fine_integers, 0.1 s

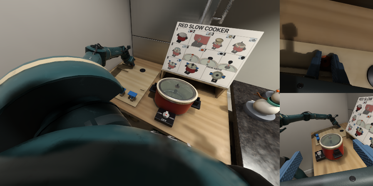R 521 -168 341, -17 97 -18, 99 17 0, 110. L 527 707 25, 55 17 -82, 29 -96 -1, 22. Base. Head 50 49. Camera 79 60 503, 42 51 -75, 77 -64 0
52091,-16819,34126,-11975,-14249,-10021,11000,52749,70715,2466,-28829,-4172,-9036,2208,0,0,0,8757,8480

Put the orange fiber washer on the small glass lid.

52085,-16783,34114,-11978,-14249,-10019,11000,52703,70495,3017,-28838,-4167,-9013,1021,-1,-7,-2,8753,8480
